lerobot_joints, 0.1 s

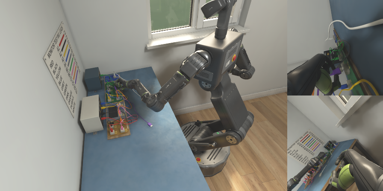R joints -35 13 6 131 93 -50 9, 278 -83 130, 0 100 -9, 100 0 -1, 9, tips 18 30 106, 18 64 108, 7 44 74, -10 40 66, -21 39 60. L joints 26 48 -40 88 -20 -38 12, 612 414 57, 55 71 -44, -82 56 -12, 7, tips 18 -32 107, 18 -62 109, 6 -45 62, -10 -43 56, -22 -42 51. Torso joints 426. Base. Camera -362 1008 898, 56 -52 -65, -73 -68 -9
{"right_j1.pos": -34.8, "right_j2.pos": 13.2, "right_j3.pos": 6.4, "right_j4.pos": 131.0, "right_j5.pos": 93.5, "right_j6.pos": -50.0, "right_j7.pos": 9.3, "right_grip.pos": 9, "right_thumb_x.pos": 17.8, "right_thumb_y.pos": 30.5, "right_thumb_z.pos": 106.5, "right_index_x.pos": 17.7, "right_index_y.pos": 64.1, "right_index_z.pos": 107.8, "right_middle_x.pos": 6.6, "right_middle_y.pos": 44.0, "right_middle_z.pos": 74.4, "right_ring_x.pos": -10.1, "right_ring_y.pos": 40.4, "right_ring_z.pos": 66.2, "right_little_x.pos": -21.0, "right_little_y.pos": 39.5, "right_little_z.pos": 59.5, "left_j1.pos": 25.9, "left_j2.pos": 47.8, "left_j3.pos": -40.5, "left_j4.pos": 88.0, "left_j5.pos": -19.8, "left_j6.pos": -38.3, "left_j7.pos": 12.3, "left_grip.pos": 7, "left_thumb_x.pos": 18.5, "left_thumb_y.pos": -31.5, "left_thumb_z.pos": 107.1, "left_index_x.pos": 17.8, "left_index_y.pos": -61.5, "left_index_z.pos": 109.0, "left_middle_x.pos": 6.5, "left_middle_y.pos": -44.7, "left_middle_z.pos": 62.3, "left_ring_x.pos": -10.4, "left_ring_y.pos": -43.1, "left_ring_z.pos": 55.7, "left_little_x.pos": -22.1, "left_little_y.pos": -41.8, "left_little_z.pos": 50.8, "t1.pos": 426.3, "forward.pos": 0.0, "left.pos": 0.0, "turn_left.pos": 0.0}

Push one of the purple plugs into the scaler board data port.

{"right_j1.pos": -34.8, "right_j2.pos": 13.2, "right_j3.pos": 6.4, "right_j4.pos": 130.9, "right_j5.pos": 93.5, "right_j6.pos": -50.0, "right_j7.pos": 9.3, "right_grip.pos": 9, "right_thumb_x.pos": 17.8, "right_thumb_y.pos": 30.4, "right_thumb_z.pos": 106.5, "right_index_x.pos": 17.8, "right_index_y.pos": 64.2, "right_index_z.pos": 108.2, "right_middle_x.pos": 6.6, "right_middle_y.pos": 44.1, "right_middle_z.pos": 74.5, "right_ring_x.pos": -9.9, "right_ring_y.pos": 40.3, "right_ring_z.pos": 66.2, "right_little_x.pos": -21.2, "right_little_y.pos": 39.5, "right_little_z.pos": 59.3, "left_j1.pos": 27.5, "left_j2.pos": 48.3, "left_j3.pos": -42.4, "left_j4.pos": 88.2, "left_j5.pos": -16.6, "left_j6.pos": -40.0, "left_j7.pos": 9.2, "left_grip.pos": 0, "left_thumb_x.pos": 21.0, "left_thumb_y.pos": -55.1, "left_thumb_z.pos": 92.2, "left_index_x.pos": 23.4, "left_index_y.pos": -37.5, "left_index_z.pos": 91.8, "left_middle_x.pos": 6.5, "left_middle_y.pos": -44.7, "left_middle_z.pos": 62.2, "left_ring_x.pos": -10.6, "left_ring_y.pos": -43.4, "left_ring_z.pos": 55.5, "left_little_x.pos": -21.6, "left_little_y.pos": -41.8, "left_little_z.pos": 50.7, "t1.pos": 426.4, "forward.pos": -0.1, "left.pos": -0.1, "turn_left.pos": 0.0}
